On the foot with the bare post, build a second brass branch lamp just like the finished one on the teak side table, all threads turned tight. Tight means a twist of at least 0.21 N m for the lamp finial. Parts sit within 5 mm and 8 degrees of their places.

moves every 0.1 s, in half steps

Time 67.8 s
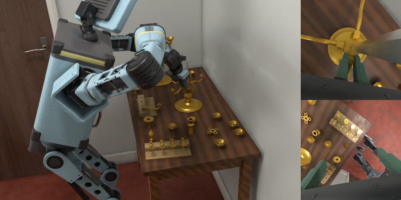C530 R489679582500600500441500419110e486629505 L528739679530592524568496427011e463687726

hold
hold
hold
L496486495
L490464491
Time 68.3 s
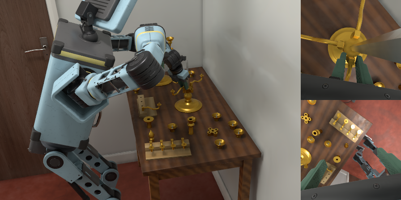C530 R489679582500600500441500419110e486629505 L528739678530592524568496427021e463687726

L483440486498498501500
L475426482e510464500
L465412480495492507500e510456502
L449404480489484515500e509436505
L427426478485478520517e500426513
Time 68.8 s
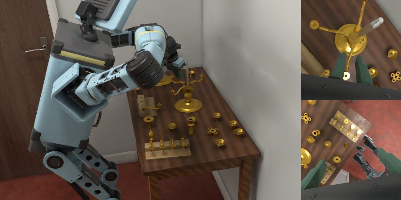C530 R489680582500600500441500419110e486629505 L519718674524595521572497431021e465677727

L404472478484476521500e485448523
L400530479481476521500e475498523
L413578483481474521500e471540524
L436604486480474519500e468558518
L453618487480476519500e469564516
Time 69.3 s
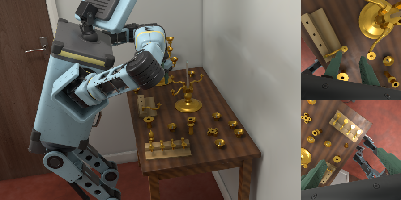C530 R489679582500600500441500419110e486629505 L497728669503600508586502449038e459677733

L468604490483480514500
L481582495489488509500e477552504
L493550498494494502500
L497522500
hold
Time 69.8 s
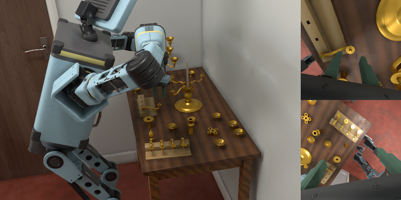C530 R489679582500600500441500419110e486628505 L492746668495600499591504458038e454688734

hold
L500500500
L500510500
L497530500
L497548500
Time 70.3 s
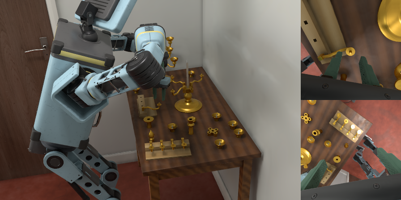C530 R489679582500600500441500419110e486628505 L492750668495600499591504458038e454689734

L497554500
L496548498
L497536500500500500500
L499520498
hold
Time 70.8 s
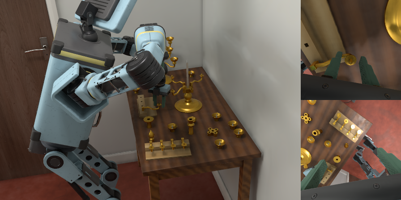C530 R489679582500600500441500419110e486628505 L492760668495600499591504458038e452694732

hold
L498500501500500500462
hold
hold
hold
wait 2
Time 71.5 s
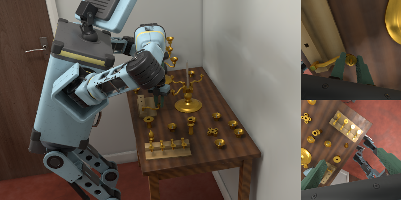C530 R489679582500600500441500419110e486628505 L491760668495600499591504458023e452695732

L500484500
L502468499
L502460499
L502458499
L507444489500504500500e517472499
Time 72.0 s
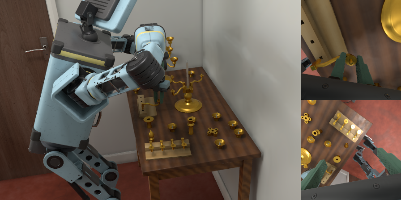C530 R489679582500600500441500419110e486628505 L491753668495600499591504458023e453692733

L512430474500510500500
L524416457500520500500
L536408447499528498500
L551410442499534498500
L559418443499534498500
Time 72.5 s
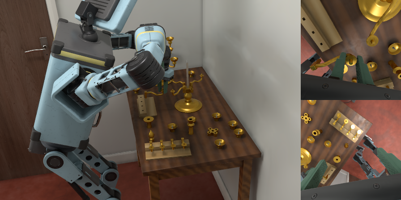C530 R489679582500600500441500419110e486628505 L497732658497600499582503443023e465683725

L573424444499534498500e561454436
L584432451499534496500
L596444459499532496500
L605458470497532497500
L612476488497534497500
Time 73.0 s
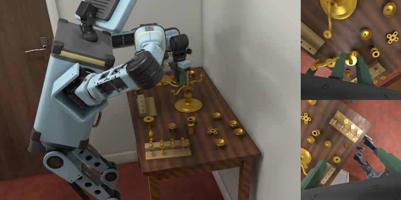C530 R489679582500600500441500419110e486629505 L522713644498600499558500419023e479672706

L616494505497534497500
L611516527497532497500
L601534546499532496500e514496457
L579552564499532496500e505508478
L554560572499530496500e500518497
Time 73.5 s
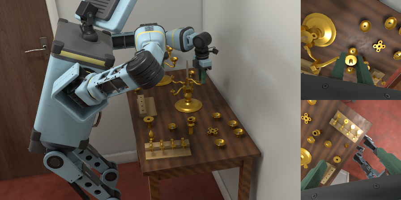C530 R489679582500600500441500419110e486628505 L550718651500600497531498405023e484671693

L525558568499520498500
L504544551
L496524529
hold
hold
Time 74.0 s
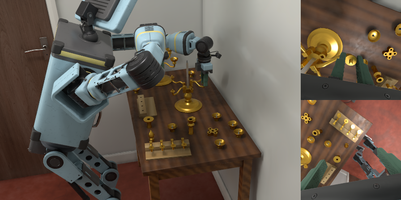C530 R489679582500600500441500419110e486629505 L553727662501600497522497403023e483675697

L499502498
hold
hold
L500512497504502499500
L500524497507502499500
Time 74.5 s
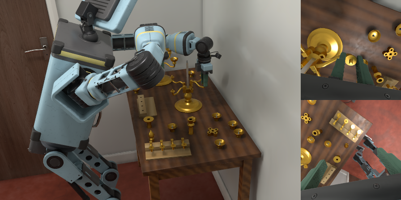C530 R489679582500600500441500419110e486629505 L553728662501600498522498402023e483675696

L500524497
L500514500
L500508500
L500508500
hold
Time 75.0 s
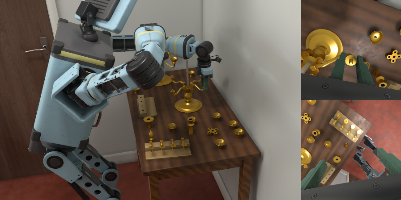C530 R489679582500600500441500419110e486629505 L553732661501600500521500402023e483677695

L500502500
hold
hold
L500506500
L500512500
L500514500
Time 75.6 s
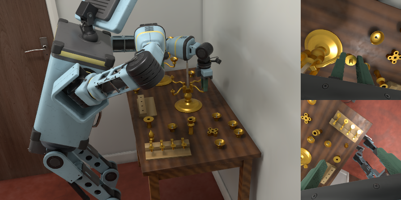C530 R489679582500600500441500419110e486629505 L553734661501600500521500402023e483678695

L500512500
L500508500
hold
hold
L500500500500500500510
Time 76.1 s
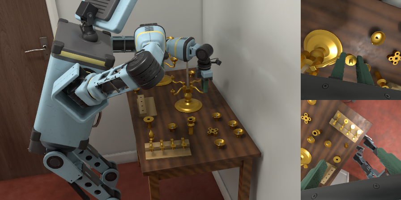C530 R489679582500600500441500419110e486629505 L553736661501600500521500402023e483679695

hold
hold
hold
L500486500
L500460500
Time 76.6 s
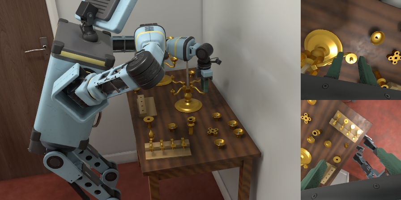C530 R489679582500600500441500419110e486629505 L553734661501600500521500402033e483679695

L504436492500500497500
L509428477502502490500e506460498
L515440446504504483500e506468485
L516468406505506475500e510482468
L504500382506508469521
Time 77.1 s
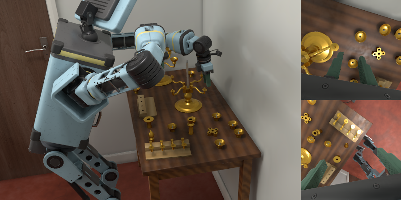C530 R489679582500600500441500419110e486628505 L555720646516599503518500402033e484671692

L487520378506508466500
L465534392506506466500
L444544404506508466500
L428552422504508468500e497528503
L412558438504508468500
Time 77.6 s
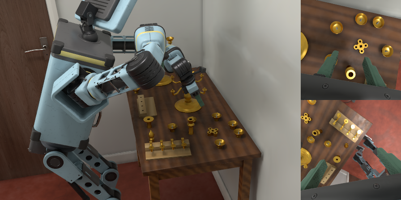C530 R489680582500600500441500419110e486629505 L541732621545589505511500401054e485678688

L407560457504508468500
L406564471502508467500
L423564483501506470500
L457556492502504477500e491538495
L483540498501504486500e493522495
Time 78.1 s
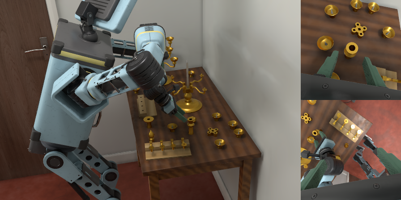C530 R489679582500600500441500419110e486629505 L522748615567575504505500400054e482690689

L497520500
hold
hold
hold
L514514501
L527530504
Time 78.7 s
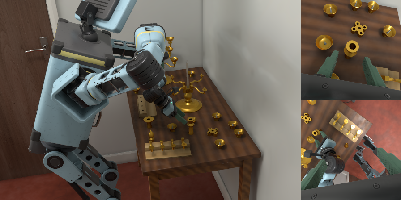C530 R489679582500600500441500419110e486628505 L523750616567574503505500400054e481691688

L534540503
L535538502
L527532501
L517520502e501502492
L508508501
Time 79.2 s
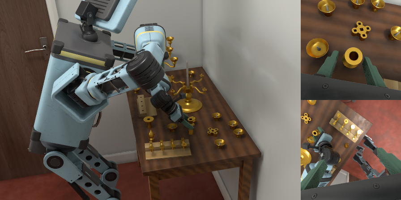C530 R489679582500600500441500419110e486628505 L531759616567574503505500400054e480695686

hold
hold
L500500500500500500460
L500500500500500500460
L500500500500500500460
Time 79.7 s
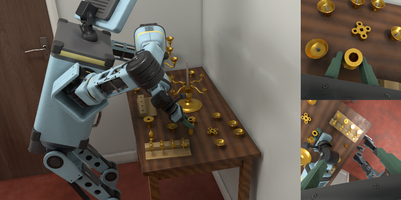C530 R489679582500600500441500419110e486628505 L531759616567574503504500400036e481695686

L500500500500500500464
hold
hold
L500474503
L501444507
L503414526e508448538
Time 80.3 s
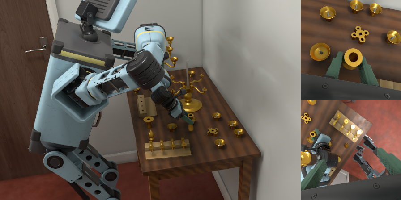C530 R489679582500600500441500419110e486628505 L531751617567574503504500400035e481692688

L500400547500502500500e502436558
L501394561500504500500e493432573
L502394571e484432578
L503398576500502500500e476434580
L503398578500504500500e467436579
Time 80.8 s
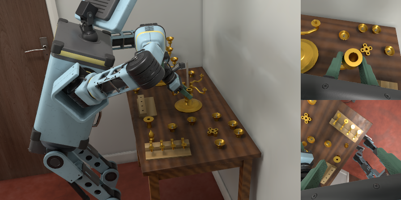C530 R489679582500600500441500419110e486628505 L532724635567574501501500400035e479675706

L502402581e460440577
L503404586500502500500e452442576
L502406587500502500500e447446570
L502408587500504500500e440450568
L503412591
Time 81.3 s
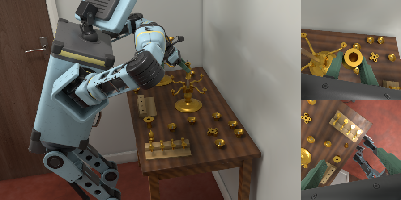C530 R489679582500600500441500419110e486628505 L532699657567574499498500400035e466660727

L504414593500502500500
L502422597502502499500
L503432594502502499500
L501466577500502500500
L502496553500502500500e465498521
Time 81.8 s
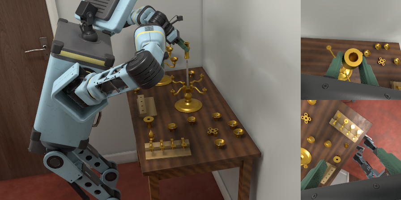C530 R489679582500600500441500419110e486628505 L533684680567574498496500400035e449655740

L502508527e482498510
Le494498502
hold
hold
L499512498
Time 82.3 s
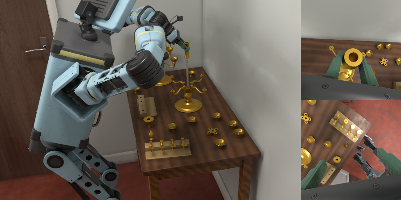C530 R489680582500600500441500419110e486628505 L533685682567574498496500400035e447655742

L499524498
L500528500
L498526501
L498518501
L499512498
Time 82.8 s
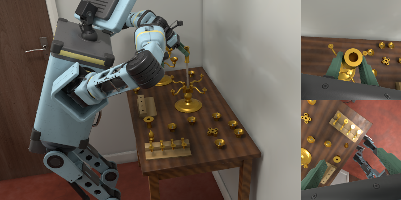C530 R489679582500600500441500419110e486628505 L533691682567574497496500400035e447658742

L500508500
L500508500
hold
hold
hold
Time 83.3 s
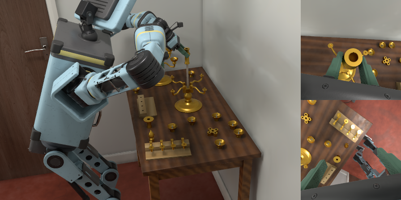C530 R489679582500600500441500419110e486628505 L533693682567574497496500400035e447659742

L500522500
L500546500
L500562500
L500564500
L497570500e500526503
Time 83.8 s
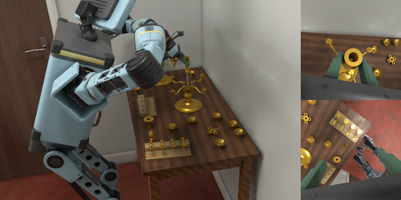C530 R489679582500600500441500419110e486628505 L534707682567574497496500400035e447664742

L497568500e502524499
L500568500e502528499
L502564499e502526499
L497570500500500500500e503530497
L500556500
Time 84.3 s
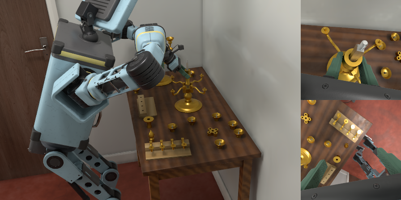C530 R489679582500600500441500419110e486629505 L534725682567574497496500400035e448672742

L500538500
L499522498
L497510500
hold
L500500500
L500500500
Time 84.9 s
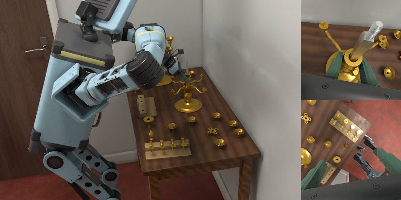C530 R489679582500600500441500419110e486629505 L534729682568574497496500400035e448675741

L500500500500500500510
hold
hold
hold
R504500502 L497498500
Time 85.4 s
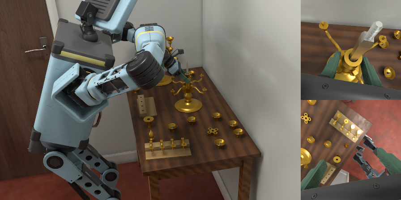C530 R489679582500600500441500419110e486629505 L534729682568574497496500400045e448675741

R522496505497496497500 L484484500
R547496510495492494500e509494521 L467464501
R575520518494486489500e521504535 L454450504501498504500
R596550524493482485460e530518540 L444446508500498510500
R603572524492480484460 L428446523499496521500
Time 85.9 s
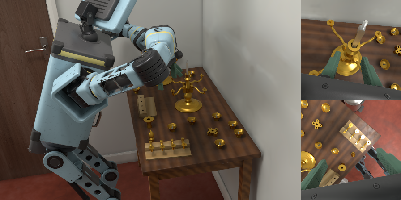C530 R507686586509599495450500413100e490630512 L522719684564577498497500400045e442670745

R603578524490478482460 L414446540500492531500
R599580525492478481500 L405454555500490534500
R596584524495480481500 L400466565498492535500
R596586524495480481500e528542539 L398482572497492537500
R596588524495478481500e526540544 L398492572498492538500
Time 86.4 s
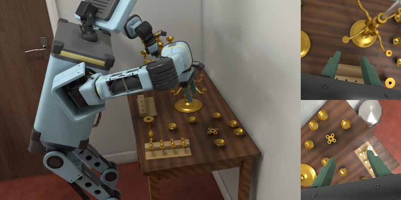C530 R533708592525596491468500405068e499641522 L497710700538593502505500400045e423663752

R593588524495478481500 L398502574497490537500
R590590524496480480500 L399514576497490537500
R590588524499480480500 L404522572495492535500
R591592525499478480500 L409528565495492535500
R590592524499478480500 L426526551497494528500
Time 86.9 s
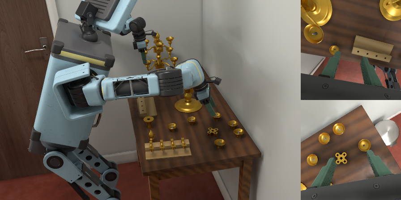C530 R557732598542590494487500401068e505655533 L472714719507600501513500401045e402665754

R587592524499478480500 L448520535498496520500
R586590522500480482500 L474512519
R583586522500480482500 L492504506498498504500
R568572516502484483500
R546554511503488487500 L500500500
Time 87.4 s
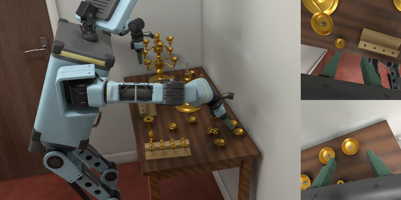C530 R578753602556583501503500400068e506673545 L467716722501600499515499401045e397665754

R524528506502492493500
hold
hold
hold
R511518501
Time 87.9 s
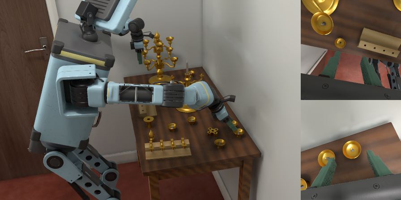C530 R580756603557582503506500400068e506676547 L467716722501600499515499401045e397665754

R524534501
R528546503
R531544503
R523536502
R514522501
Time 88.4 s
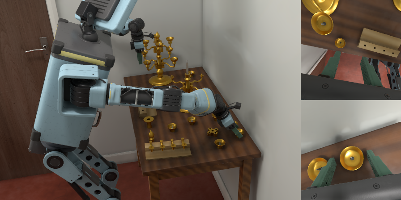C530 R587766603557582503505500400068e504686556 L467716722501600499515499401045e397665754

R507508499
hold
R500500500
R500500500500502500460
R500500500500502500460
